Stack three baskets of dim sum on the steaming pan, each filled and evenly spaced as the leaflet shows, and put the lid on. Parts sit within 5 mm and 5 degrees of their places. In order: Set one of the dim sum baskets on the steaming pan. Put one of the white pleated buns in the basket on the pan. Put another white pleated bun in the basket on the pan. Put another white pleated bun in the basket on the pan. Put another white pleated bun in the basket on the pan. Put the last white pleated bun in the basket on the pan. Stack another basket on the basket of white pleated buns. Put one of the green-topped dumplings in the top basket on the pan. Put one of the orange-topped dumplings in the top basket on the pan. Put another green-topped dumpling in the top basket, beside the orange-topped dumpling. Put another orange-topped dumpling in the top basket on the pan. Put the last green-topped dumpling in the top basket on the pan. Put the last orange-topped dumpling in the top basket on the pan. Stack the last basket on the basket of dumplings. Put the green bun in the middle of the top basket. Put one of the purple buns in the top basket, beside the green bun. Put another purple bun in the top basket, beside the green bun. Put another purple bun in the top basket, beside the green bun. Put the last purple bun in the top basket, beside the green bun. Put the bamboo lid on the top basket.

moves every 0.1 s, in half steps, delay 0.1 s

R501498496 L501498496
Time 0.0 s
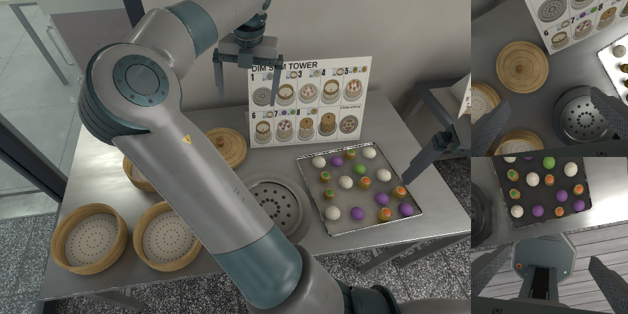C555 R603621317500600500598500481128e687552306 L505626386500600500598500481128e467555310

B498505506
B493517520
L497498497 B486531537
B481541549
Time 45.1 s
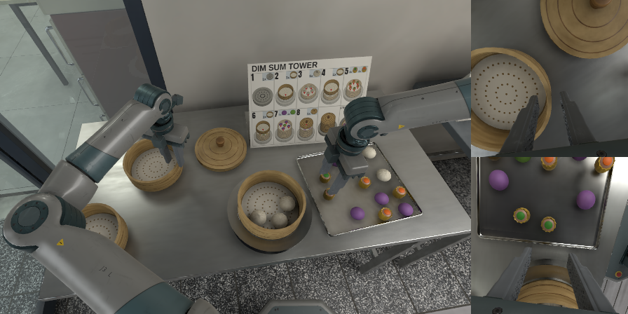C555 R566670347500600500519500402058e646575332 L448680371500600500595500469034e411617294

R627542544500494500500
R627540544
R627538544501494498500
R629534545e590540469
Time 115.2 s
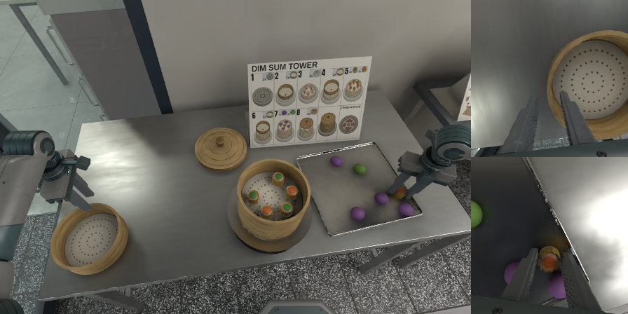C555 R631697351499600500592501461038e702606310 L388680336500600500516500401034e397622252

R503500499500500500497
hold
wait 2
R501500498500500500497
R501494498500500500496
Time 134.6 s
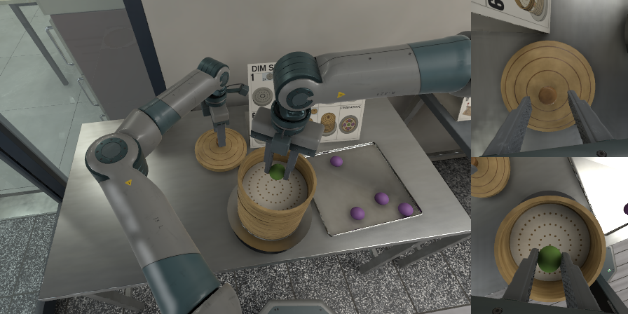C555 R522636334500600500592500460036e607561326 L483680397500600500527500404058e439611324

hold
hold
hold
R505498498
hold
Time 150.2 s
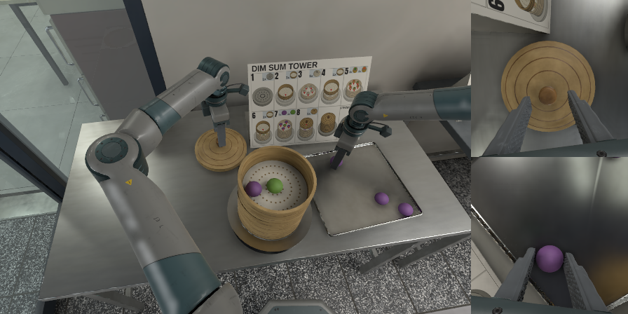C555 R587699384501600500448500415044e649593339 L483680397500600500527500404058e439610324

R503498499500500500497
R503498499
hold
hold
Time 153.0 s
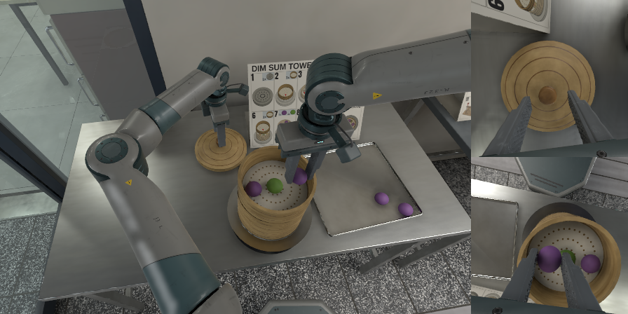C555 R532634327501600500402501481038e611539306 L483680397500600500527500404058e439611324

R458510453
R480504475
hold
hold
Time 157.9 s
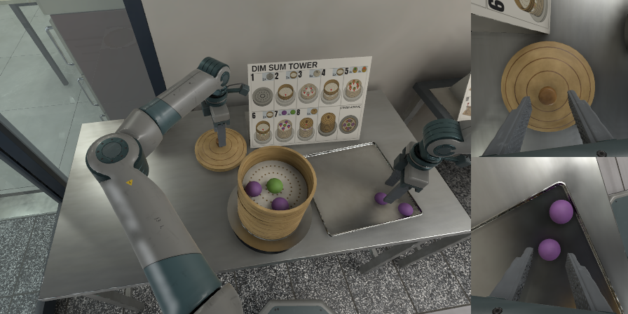C555 R616687347500600500462500407053e688587316 L483680397500600500527500404058e439611324

hold
hold
R498498499
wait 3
R501520498
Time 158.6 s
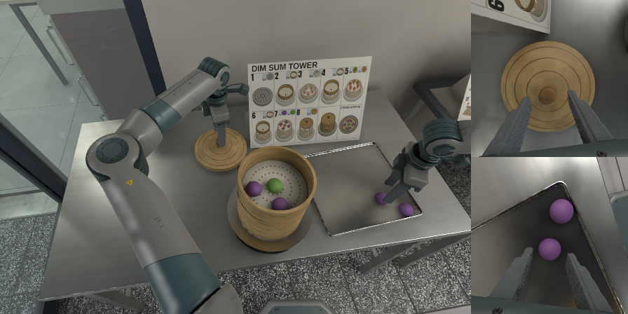C555 R616687347500600500462500407053e688587316 L483680397500600500527500404058e439611324

R501540498
R501556498
R499554497500500500497e499544519
R499544497502500501496
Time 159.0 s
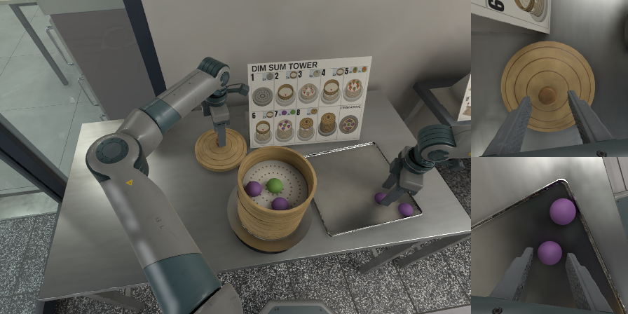C555 R616693347500600500462500407053e688589318 L483680397500600500527500404058e439611324

R501532498502500501497
R501520496
hold
hold
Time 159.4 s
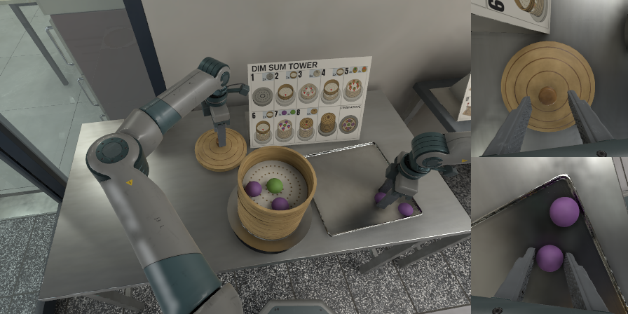C555 R616699347500600500462500407047e688594320 L483680397500600500527500404058e439611324

R499500497500500500497
hold
R500498500500500500497
hold
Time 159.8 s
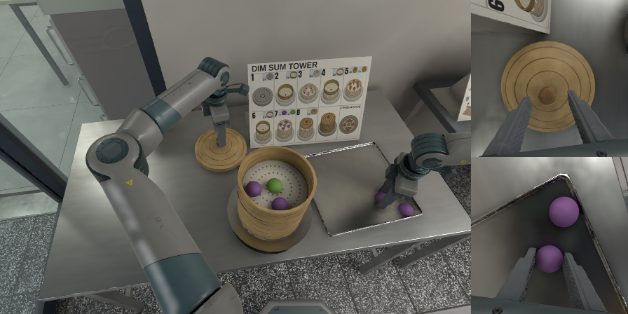C555 R616699347500600500462500408042e688595320 L483680397500600500527500404058e439611324

R501498498500500500497
hold
hold
hold
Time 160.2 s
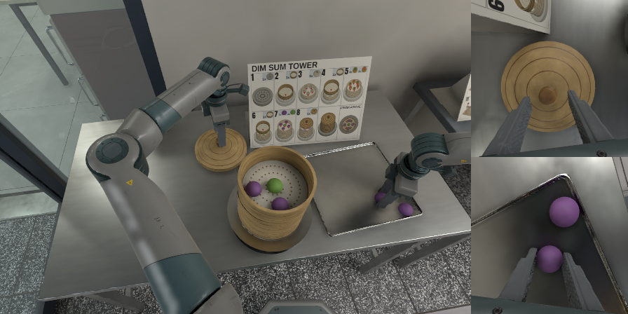C555 R616699347500600500462500407041e688595320 L483680397500600500527500404058e439611324

R501470498
R498438499500500500497
R490400498500496500496
R480378496500492500508e493436480
R464370492500486500500e477428487
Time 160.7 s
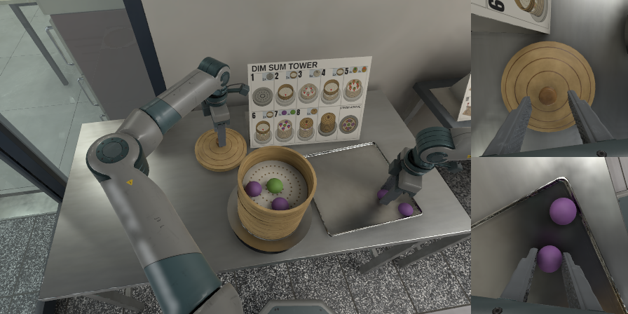C555 R616692347500600500462500407039e689591318 L483680397500600500527500404058e439611324

R446370489500484500508e464426494
R430376487500480500500e449430504
R421382488500480500500e439434508
R415386486498478499500e433438512
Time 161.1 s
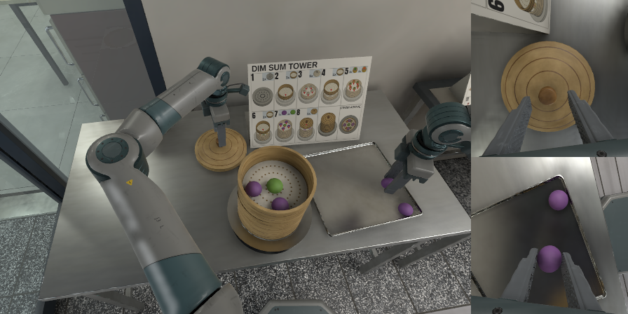C555 R610673346500600501469501405038e684579316 L483680397500600500527500404058e439611324

R411388486498478499500e428440512
R408390483499478502500e425442511
R405392484499478502500
R402398482499476502500
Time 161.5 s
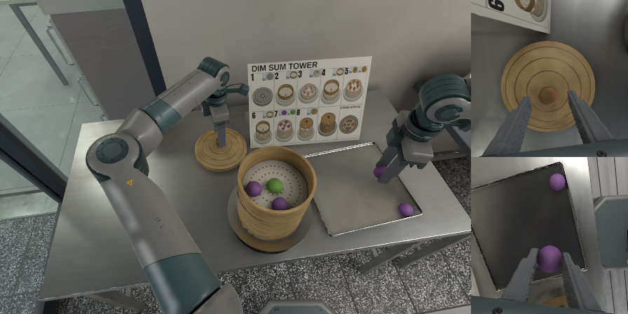C555 R594653344500600500482500402038e673568317 L483680397500600500527500404058e439611324

R395406482500476500500
R385422480500476500500
R374440480500478500500e384466521
R368460480500478500500e377474522
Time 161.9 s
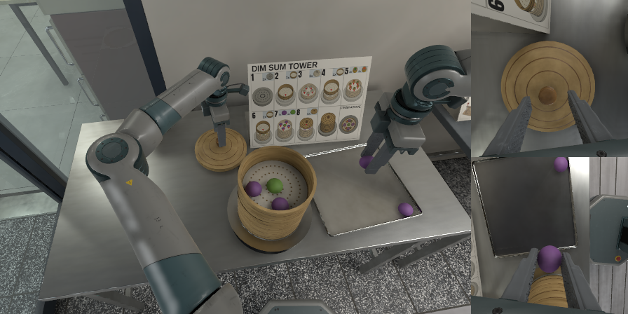C555 R577637342500600500495500400038e659560319 L483680397500600500527500404058e439611324

R363480478502480501500e372484525
R361500477501480503500e371498526
R364514479501482503500e374508525
R383518481499486502500
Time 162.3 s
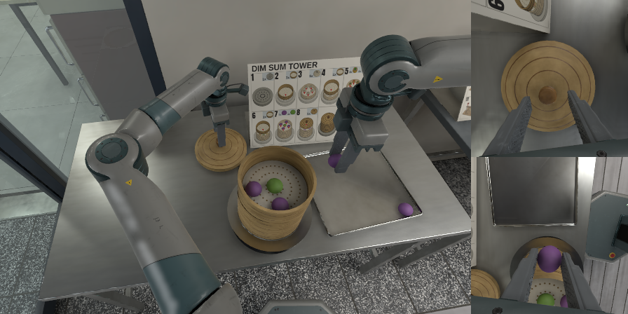C555 R558632339501600500506500400037e638556322 L483680397500600500527500404058e439611324

R405518484499490502500
R441512487
R471506493
hold
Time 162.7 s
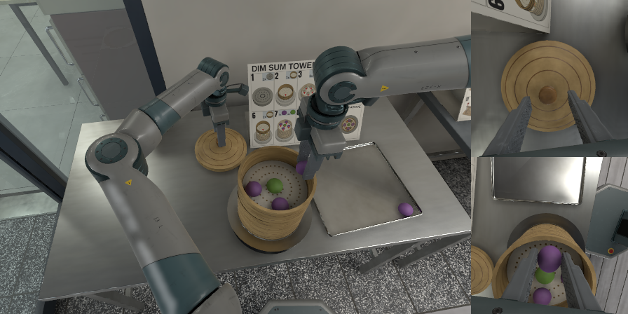C555 R538636336501600499514499401037e621558325 L483680397500600500527500404058e439611324

hold
hold
hold
R501526496
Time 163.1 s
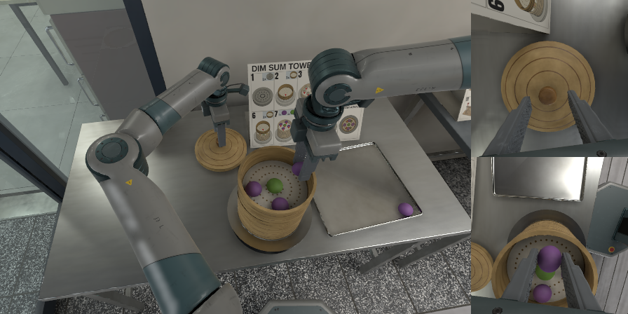C555 R537636336500600500514500401037e620558325 L483680397500600500527500404058e439611324

R503554497
R503578497
R503584499e491534522
R501570498e491528518
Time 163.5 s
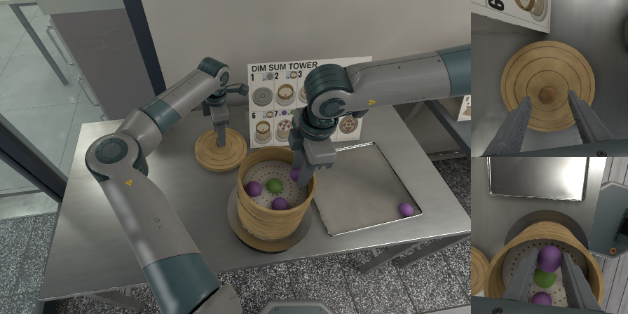C555 R536644336500600499514499401037e620561327 L483680397500600500527500404058e439611324

R501550496502500501510e493520512
R501526496502500501504
R503510497
R503502499500500500503
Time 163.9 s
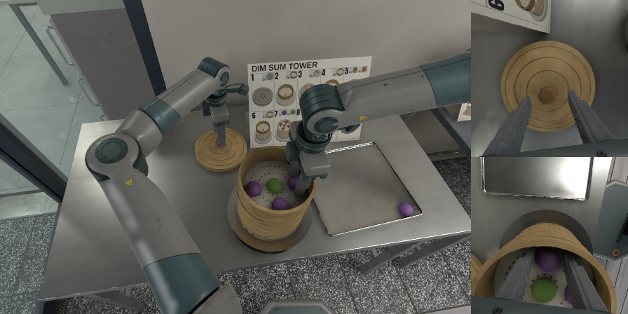C555 R536653336500600500514500401041e619564329 L483680397500600500527500404058e439611324

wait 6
R503498497
hold
hold
hold
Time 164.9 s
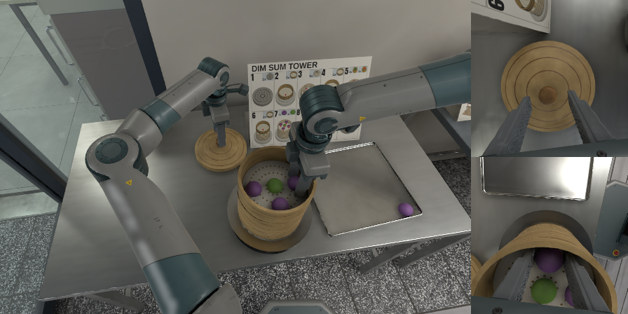C555 R537653336500600500514500401049e619565329 L483680397500600500527500404058e439611324

R503468499
R504436500
R512400498502504501500
R527390498500508500504
R561422498500520500500e560462472
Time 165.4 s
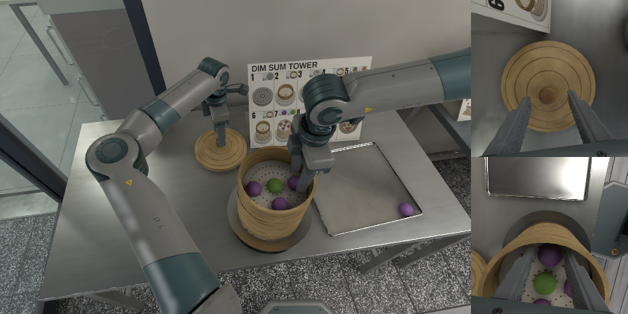C555 R537645336500600500514500401049e620562327 L483680397500600500527500404058e439611324

R597470500500530500500e589476477
R620520500500540500500e607492484
R629550500500546500500e610506488
R625564500500548500500e605512490
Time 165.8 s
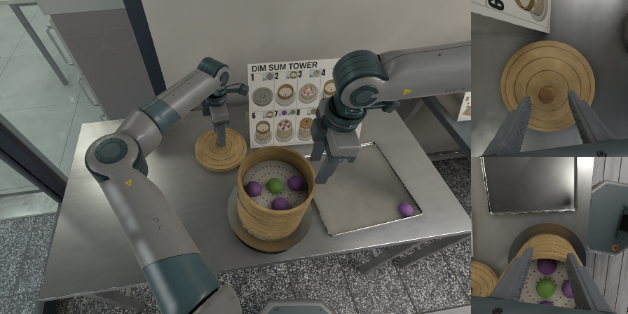C555 R549637336500600500500500400053e633556323 L483680397500600500527500404058e439611324

R619568498500548500500e599516488
R617568499500548500500e594520486
R615568498498548499500e590522484
R615568498498550499500
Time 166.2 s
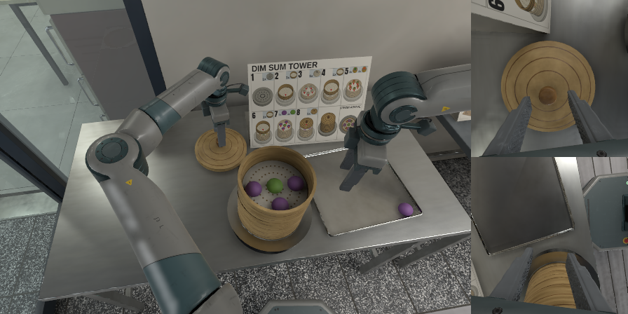C555 R569648337499600501473500404053e650558321 L483680397500600500527500404058e439611324

R614568500500550500500
R613568497500548500500
R613566497501548498500
R615568498501548498500e583534475
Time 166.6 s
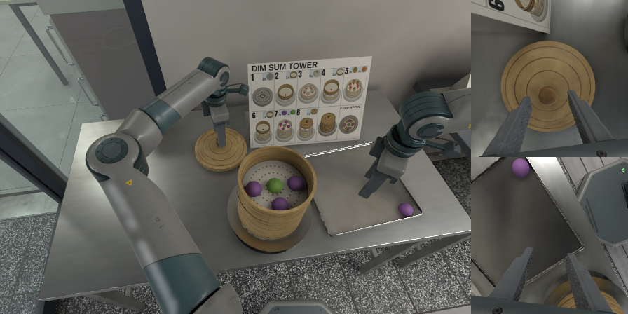C555 R587659337499600500447500415053e665562317 L483680397500600500527500404058e439611324

R617568499501548498500e586542472
R618570500500548500500e603572474
R620572500500548500500e616604473
R623574499500548500500e617612465
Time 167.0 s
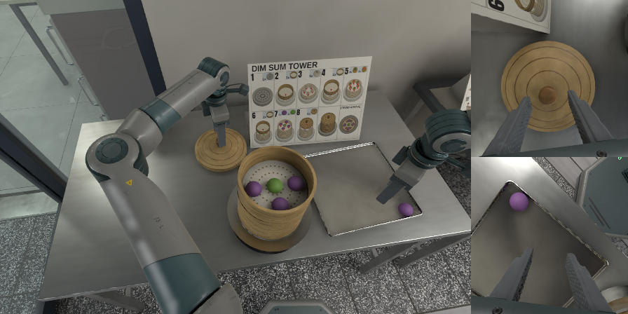C555 R606671337500600500426500432053e680569313 L483680397500600500527500404058e439611324

R620574500501544498500e611618458
R608564500501534498500
R587552498501522498500
R556532499501512498500
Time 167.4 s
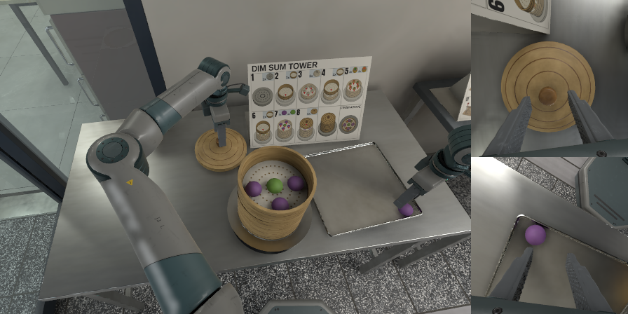C555 R625683338499600500412499453053e699587306 L483680397500600500527500404058e439611324

R529516498
hold
hold
hold
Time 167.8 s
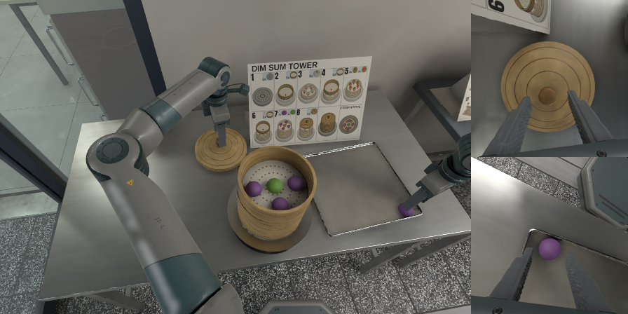C555 R632687338500600500410500457053e704592302 L483680397500600500527500404058e439611324

hold
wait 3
R496498499
hold
hold
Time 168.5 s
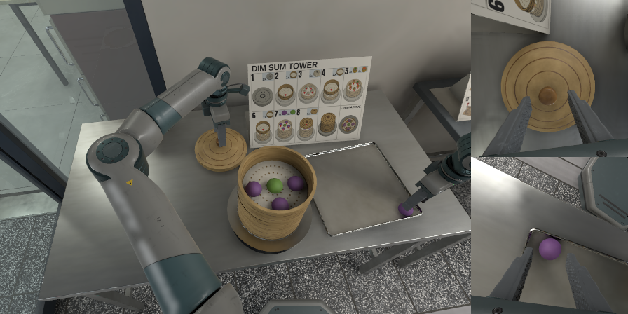C555 R632687338500600500410500457053e704592302 L483680397500600500527500404058e439611324

hold
hold
R501520498e503526508
R501542498e505550515
R501556496
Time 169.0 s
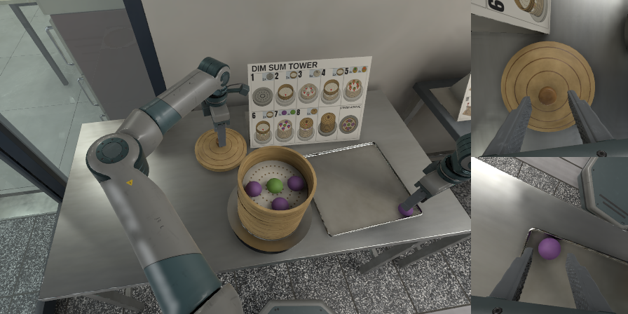C555 R632688338500600500410500457053e704593302 L483680397500600500527500404058e439611324

R501556498500500500497
R499544497
R499532497500500500497
R499518497
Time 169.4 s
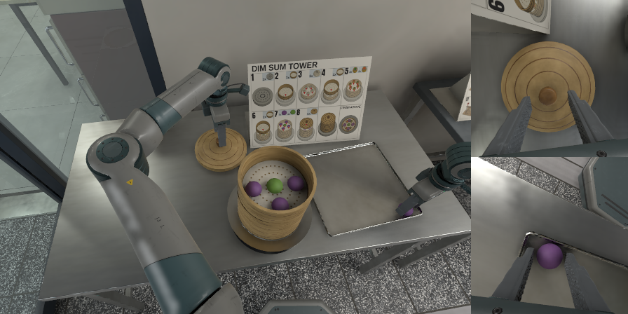C555 R632697338500600500410500457047e705600305 L483680397500600500527500404058e439611324

hold
hold
R501500498502500501497
hold
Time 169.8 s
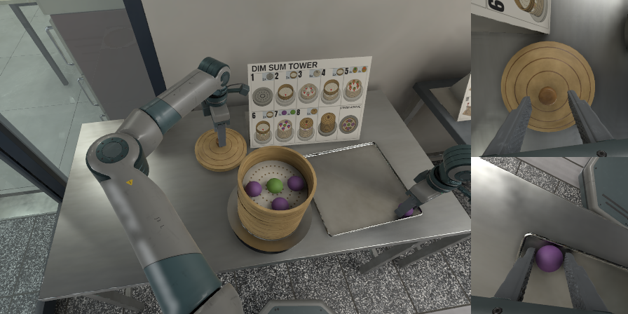C555 R632699338500600500410500457044e705602305 L483680397500600500527500404058e439611324

R501498498500500500497
hold
hold
R498498499500500500497
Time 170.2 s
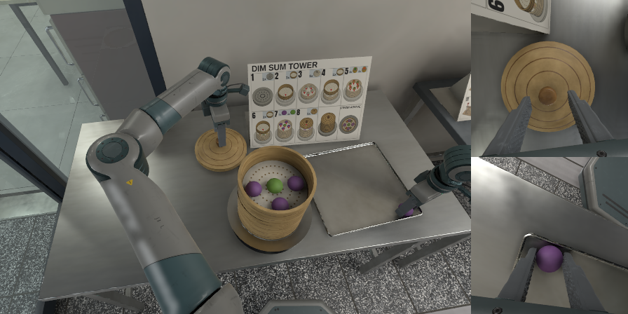C555 R632699338500600500410500457042e705602305 L483680397500600500527500404058e439611324

hold
hold
R501498498
R501498498500500500497
R501498498500500500496
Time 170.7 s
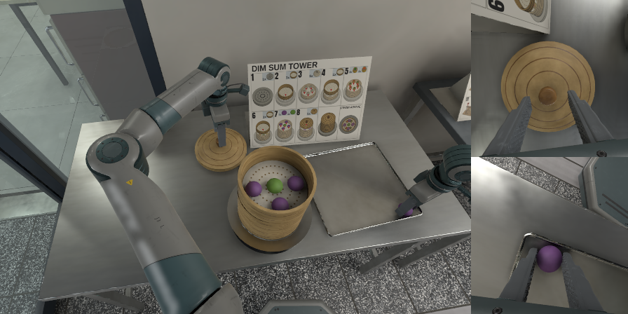C555 R632699338500600500410500457040e705602305 L483680397500600500527500404058e439611324

R501482498500500500508
R501456498
R489424500500500500508e494458493
R468400500500502500500e479442505
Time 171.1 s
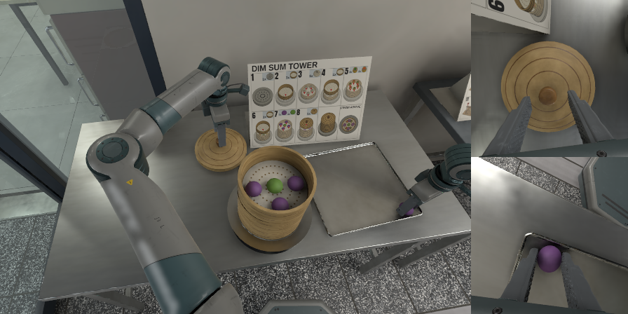C555 R632697338500600500410500457038e705601305 L483680397500600500527500404058e439611324

R441390502500504500500e457428522
R416392505500506500500
R400400508500508500500
R394406507500510500500
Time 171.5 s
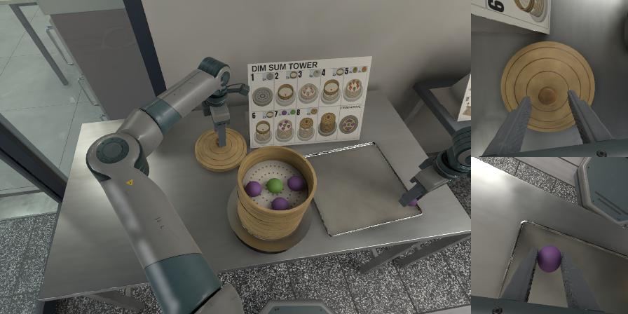C555 R625681338500600500409500459037e700590306 L483680397500600500527500404058e439611324

R389410508500510500500
R387412507500510500500e402432547
R387412507500510500500e398432541
R387412507499510502500e398434535
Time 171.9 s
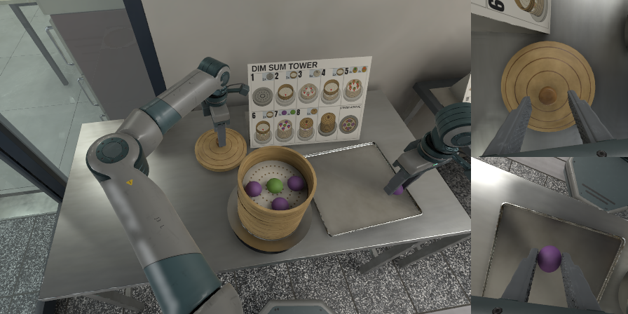C555 R607666340501600500407501464037e686579315 L483680397500600500527500404058e439611324

R387412507499510502500
R387412507499510502500
R387414507500510500500
R385414508500510500500
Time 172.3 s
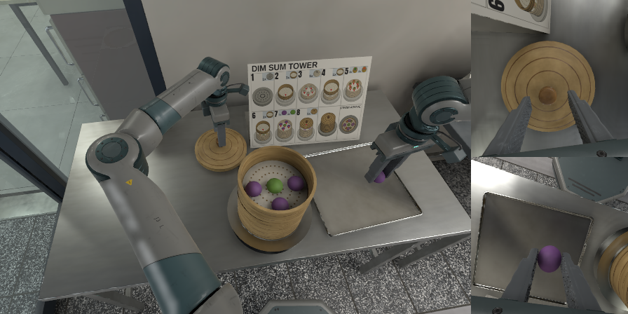C555 R589652342500600500405500470037e669568319 L483680397500600500527500404058e439610324

R383418507502510501500
R380426509501510503500e384460510
R374438508501510503500
R369452510501510503500
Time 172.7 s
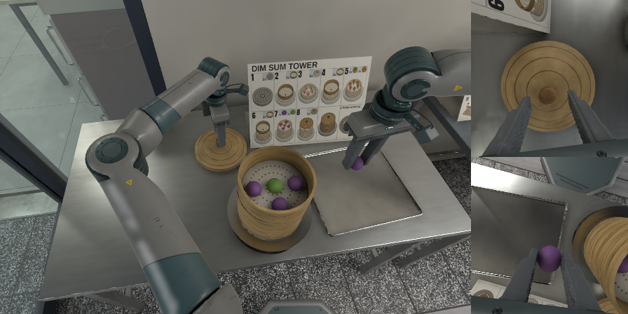C555 R570638343501600500403501475037e651560322 L483680397500600500527500404058e439611324

R364468511502510501500
R363482510502510501500
R363498510500508500500
R363512510501508503500
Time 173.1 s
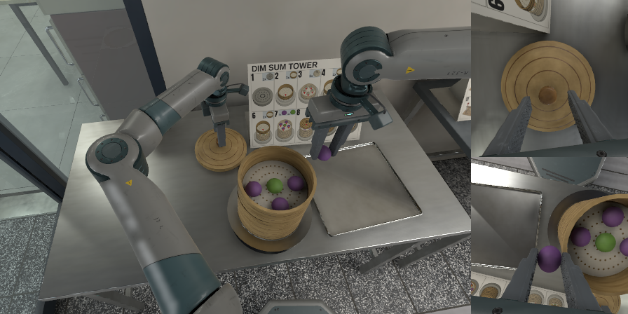C555 R550632345501600500402501480037e629557324 L483680397500600500527500404058e439611324

R373520510501508503500
R391520509
R422514506
R456508502
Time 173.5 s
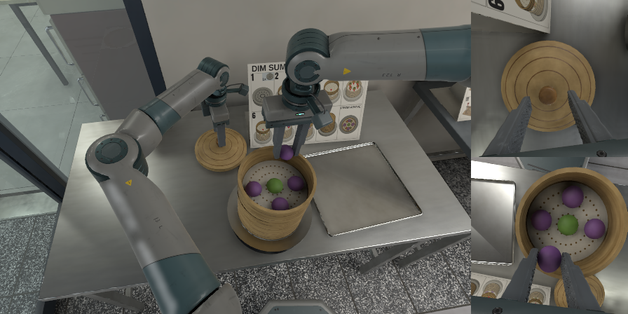C555 R526635347501600499401501485037e608560325 L483680397500600500527500404058e439611324

hold
hold
hold
hold
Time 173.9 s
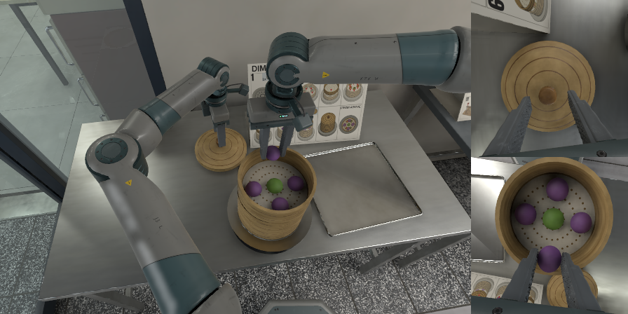C555 R520636348500600500401500485037e603562325 L483680397500600500527500404058e439611324

hold
hold
R503498497
R505498498
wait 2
